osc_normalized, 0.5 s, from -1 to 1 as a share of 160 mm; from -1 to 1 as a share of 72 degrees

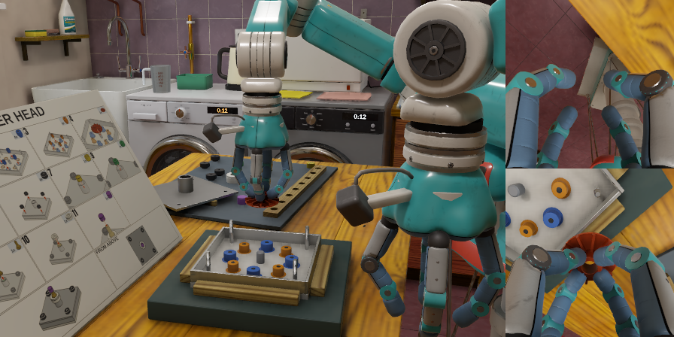R 424 -125 116, 0 -1 -100, -43 -90 0, 14, tips 0 -14 121, 14 0 122, 0 14 121, -14 0 121. L 379 301 146, 1 0 -100, 88 -47 1, 38, tips 0 25 123, 25 0 123, 0 -26 123, -25 0 123. Base. Camera 606 666 383, -20 -94 -27, -98 21 -1

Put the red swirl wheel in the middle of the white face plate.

[0.129, 0.514, -0.096, 0.000, 0.000, 0.000, 1.00, 0.000, 0.000, 0.000, 0.000, 0.000, 0.000, 0.000, 0.000, 0.000, 0.000, 0.000, 0.000, 0.000, 0.000, 0.000, 0.000, 0.000, 0.000, 0.40, 0.000, 0.000, 0.000, 0.000, 0.000, 0.000, 0.000, 0.000, 0.000, 0.000, 0.000, 0.000, 0.000, 0.000, 0.000]
